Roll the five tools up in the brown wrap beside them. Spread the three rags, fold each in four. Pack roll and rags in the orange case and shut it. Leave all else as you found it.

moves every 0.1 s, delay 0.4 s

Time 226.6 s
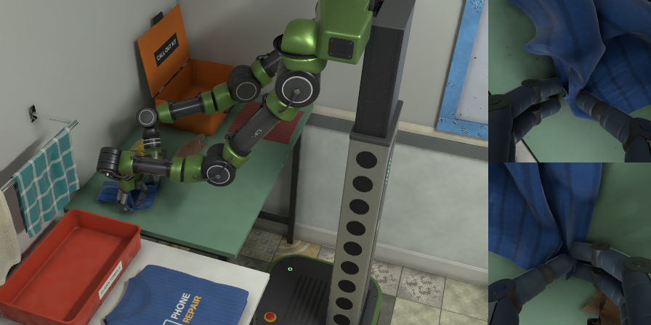C538 R428846675498600501474499597000t500494639i512509642m488509642e506763704 L413845643495600502575502567012t500514642i512485645m488485645e488783619

Rt500507498i500494499m500494499 Lt500485493i500514495m500514495
Rt500515492i500488495m500487495 L501501501t500485493i500514495
Rt500516492i500487495m500486495 Li500514494m500513494
Rt500516491i500487494m500486494 Lt500486493m500513494
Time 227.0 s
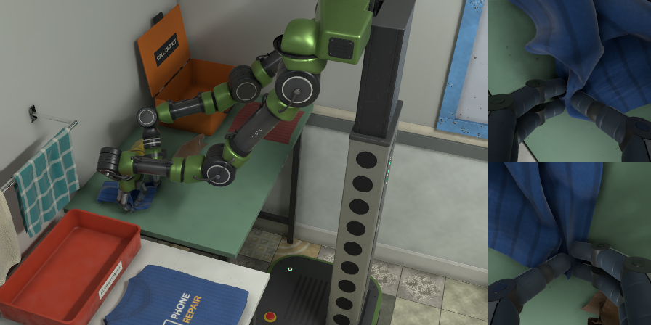C538 R428845675498600501474499597000t500492641i512509643m488509643e506763704 L413845643495600502575502567003t500509641i512489644m488489644e488783619

L501501501
Rt500517491m500486494
hold
L501501501
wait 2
R503498500500502502500 L503498500500499501500
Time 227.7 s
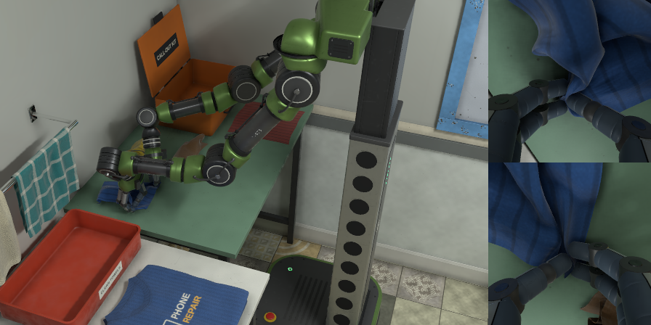C538 R428845675498600501474499597000t500494641i512507644m488507643e506763704 L413845643495600502575503567000t500506640i512491644m488491644e488783619

R504495499501504503500 L505494500501497502500
R506489499501507505500i500487494 L508488499502494504500t500486493i500514494m500514494
R507484498502509507500 L509483498503492505500
R509481498502510509500 L511481497504491506500
R509481497502510509500 L511481497504491506500t500486493
R510482497501510509500 L513482496504491507500i500515494
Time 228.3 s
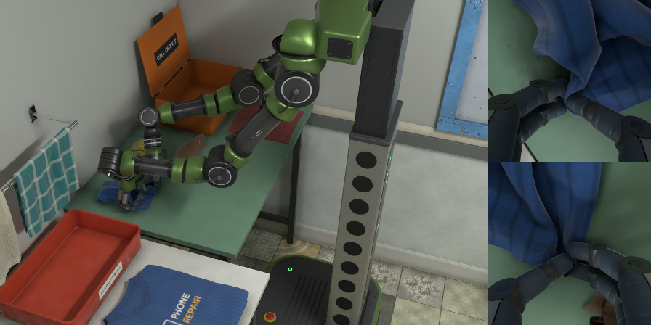C538 R428845675496600502477498597000t500495641i512507644m488506643e509767705 L413845643494600502573503568000t500505640i512491644m488492644e490784619

R511483497501510509500 L514483496504491507500m500514494
R514484497500510509500 L516484496505492507500t500485492i500515493
R517484496500509509500 L517484496505493507500m500515493
R518485495500509510500 L519485495505493507500
